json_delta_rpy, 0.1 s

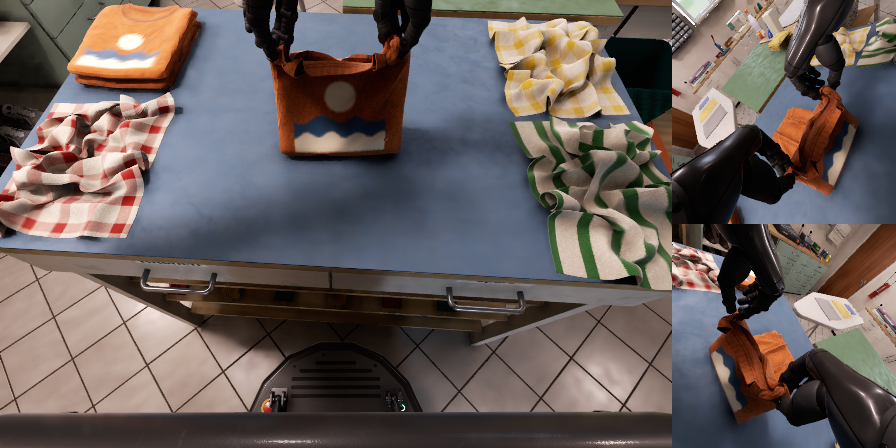R 516 -83 1036, -6 -4 -100, 85 53 -7, 2, tips 15 40 122, 21 57 124, 4 58 125, -12 54 122, -27 56 110. L 510 73 1042, -6 4 -100, -87 49 8, 1, tips 15 -35 124, 21 -50 125, 5 -52 125, -13 -46 122, -28 -49 109. Base. Head 0 56. Camera 120 -1 1297, 46 0 -89, 0 -100 0

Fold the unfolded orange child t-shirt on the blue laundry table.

{"right": {"position": {"x": -1.7, "y": 0.3, "z": 0.8}, "grip": 0.00}, "left": {"position": {"x": -1.7, "y": 0.3, "z": 0.8}, "grip": 0.00}, "base": {"forward": -0.8, "left": 0.1, "turn_left": 0.0}}
